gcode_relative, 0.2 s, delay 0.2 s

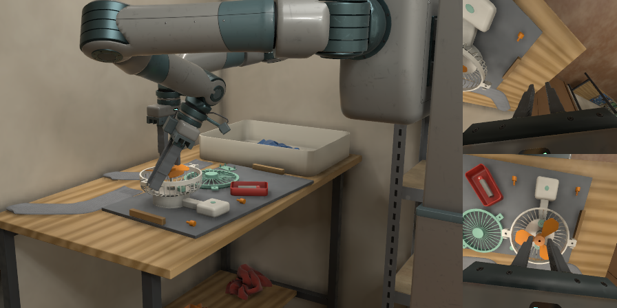R 649 48 127, 0 0 -100, 4 100 0, 38. L 528 253 142, 34 37 -86, -73 68 1, 29. Base. Camera -400 1298 569, 54 -80 -25, -83 -56 0

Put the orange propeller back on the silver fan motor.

T1 G91 G1 X0.3 Y0.5 Z-1.8 A0.0 B0.0 C0.0 S9.8
